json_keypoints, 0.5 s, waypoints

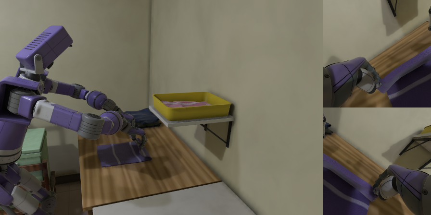R 613 -87 101, 17 0 -99, 99 1 17, 0, tips 17 48 121, 22 60 126, 2 54 124, -13 51 122. L 612 146 100, 16 0 -99, -99 -1 -16, 0, tips 18 -45 122, 21 -59 127, 4 -51 123, -13 -49 122. Base. Camera 270 -1297 731, 34 89 -30, 94 -35 4
{"right": {"points": [592.9, -87.1, 219.0, 603.2, -87.0, 99.1, 622.9, -86.8, 102.4], "thumb": [16.7, 48.0, 121.0], "index": [22.0, 60.0, 126.4], "middle": [2.5, 54.4, 124.4], "ring": [-12.5, 50.8, 121.9]}, "left": {"points": [592.2, 145.9, 218.0, 601.7, 145.5, 98.0, 621.5, 145.6, 101.2], "thumb": [17.8, -45.4, 121.7], "index": [21.2, -59.4, 126.7], "middle": [4.4, -51.2, 123.2], "ring": [-12.7, -49.1, 121.8]}, "base": [0.0, 0.0, 0.000]}

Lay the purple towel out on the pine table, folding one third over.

{"right": {"points": [567.9, -89.3, 179.0, 564.4, -89.1, 58.6, 584.4, -89.0, 59.7], "thumb": [21.3, 79.5, 100.5], "index": [18.9, 31.5, 112.8], "middle": [4.6, 42.8, 118.2], "ring": [-12.5, 50.7, 121.9]}, "left": {"points": [566.8, 147.5, 177.9, 563.4, 147.3, 57.5, 583.3, 147.3, 58.6], "thumb": [21.2, -79.8, 99.4], "index": [19.4, -28.2, 111.3], "middle": [4.5, -42.5, 118.4]}, "base": [-0.1, 0.0, 0.000]}
